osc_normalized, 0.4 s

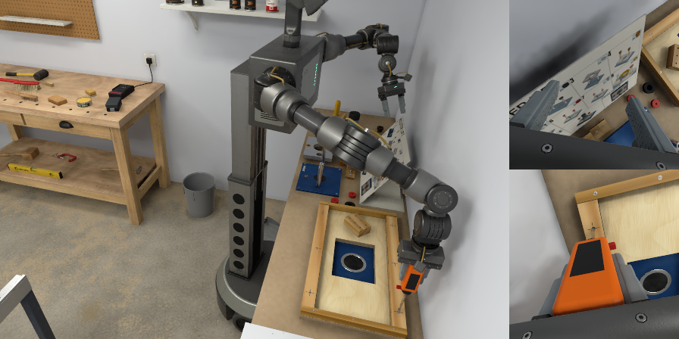R 624 -485 204, 0 2 -100, -98 -18 -1, 42. L 453 259 370, 40 -31 -86, -62 -78 0, 80. Base. Camera 482 -1335 1064, -32 76 -56, 91 41 2

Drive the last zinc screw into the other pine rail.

[0.003, 0.006, -0.012, 0.000, 0.000, 0.000, 0.42, -0.001, -0.002, 0.002, 0.000, 0.000, 0.000, -0.45, 0.000, 0.000, 0.000]
